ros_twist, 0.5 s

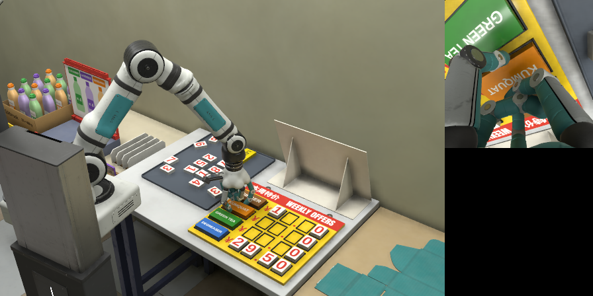R 417 -303 33, -1 -2 -100, 99 -15 -1, 54, tips 0 -32 148, -14 4 118, 21 29 147, -22 28 147, 20 7 91. Base. Camera -870 -1069 1173, 72 45 -52, 51 -86 -4

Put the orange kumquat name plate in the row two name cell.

twist: {linear: {x: 0.000, y: 0.000, z: 0.000}, angular: {x: 0.00, y: 0.00, z: 0.00}}
gripper: {position: 0.083}
thumb: {thumb_x: 0.000, thumb_y: -0.051, thumb_z: 0.006}
index: {index_x: 0.000, index_y: 0.000, index_z: 0.000}
middle: {middle_x: 0.028, middle_y: 0.047, middle_z: 0.007}
ring: {ring_x: -0.025, ring_y: 0.041, ring_z: 0.003}
little: {little_x: 0.000, little_y: 0.000, little_z: 0.000}
cmd_vel: {linear: {x: 0.000, y: 0.000}, angular: {z: 0.000}}
